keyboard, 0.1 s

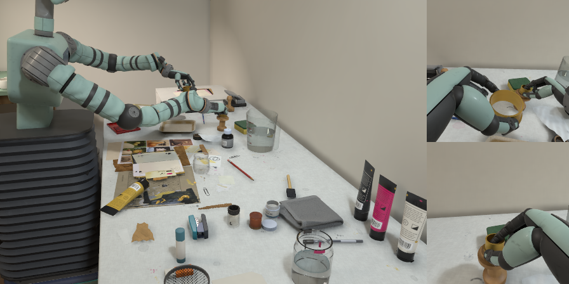R 34 494 1559, 18 64 75, 98 -11 -14, 1, tips 13 28 104, 14 49 104, 6 36 62. L -113 401 1628, 37 64 -67, -87 0 -49, 28, tips 14 -12 104, 14 -66 105, 5 -37 53. Base. Camera 575, 0 37 93, 100 0 0

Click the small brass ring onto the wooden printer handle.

R> d1 r4 j1 x1 thumb -1 -19 7 index -4 19 7 middle 0 0 4 L> x15
